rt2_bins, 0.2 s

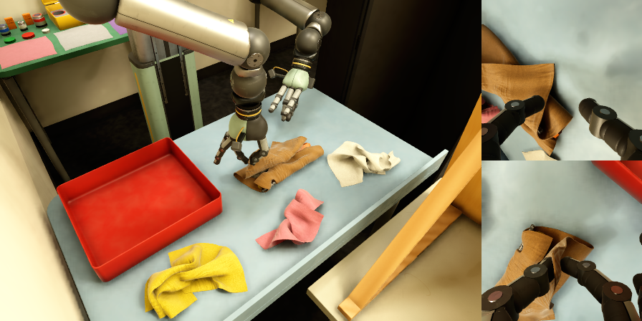R 489 -66 111, 0 0 -100, -78 -63 0, 0, tips 0 -11 146, 23 79 145, 0 5 148, -23 78 145. L 374 176 68, 25 -53 -81, -35 73 -59, 32, tips 0 26 145, 23 -101 131, 0 -24 147, -23 -103 129. Base. Camera 974 -440 714, -58 41 -70, 60 80 -2

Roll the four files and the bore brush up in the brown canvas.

0 119 127 132 128 127 118 255 128 128 128 128 128 128 128 128 128 128 128 128 126 130 130 128 128 128 188 128 128 128 128 128 128 128 128 128 128 128 128 128 128 128
